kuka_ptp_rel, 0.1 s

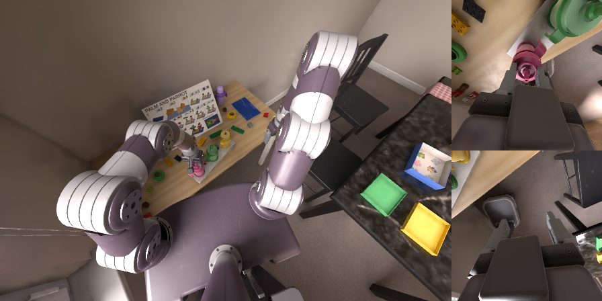R joints 36 37 6 122 0 15 -36, 331 -387 249, 1 0 -100, 0 -100 0, 80. L joints -28 25 71 62 1 23 2, 372 18 137, 0 -1 -100, -43 -90 1, 41. Torso joints 830. Base. Camera -1 -22 937, 44 -15 -88, -32 -95 0

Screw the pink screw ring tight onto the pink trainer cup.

L: PTP_REL {A1 -0.13, A2 0.10, A3 -0.02, A4 -0.17, A5 -0.66, A6 0.24, A7 -10.63}
L: GRIP(30.9)
